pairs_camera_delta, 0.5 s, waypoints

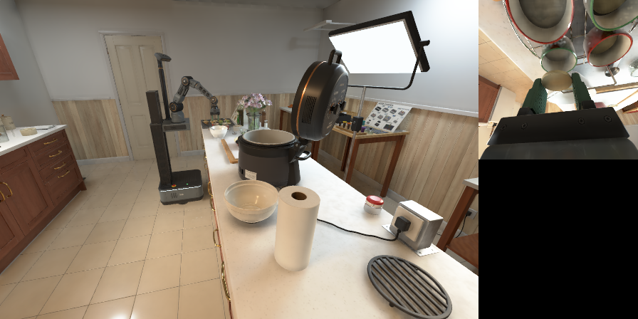R -237 -396 1987, 7 100 7, 99 -7 13, 45. Base. Camera 545, -1 -92 -40

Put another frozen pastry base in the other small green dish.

position x=+6 y=+17 z=-5 rotation rx=-0.4 ry=+0.0 rz=-0.2 grip=-2 | base forward=+0 left=+0 turn_left=+0.0
